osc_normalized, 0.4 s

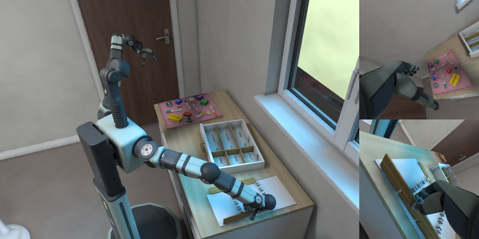R 333 -589 791, 0 1 -100, 18 98 1, 2, tips 13 29 105, 18 44 106, 3 43 105, -11 43 102. L 464 326 1251, 0 0 -100, -100 0 0, 81, tips 13 10 103, 18 -89 104, 3 -89 105, -11 -90 102. Base. Camera -380 -1086 2025, 47 64 -60, 76 -64 -9

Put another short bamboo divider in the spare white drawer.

[0.000, 0.004, 0.080, 0.000, 0.000, 0.000, 1.00, 0.007, 0.041, -0.011, -0.002, -0.029, -0.011, 0.000, -0.009, 0.000, 0.005, -0.006, -0.004, 0.000, 0.000, 0.000, 0.000, 0.000, 0.000, -1.00, 0.000, 0.000, 0.000, 0.000, 0.000, 0.000, 0.000, 0.000, 0.000, 0.000, 0.000, 0.000, 0.000, 0.000, 0.000]
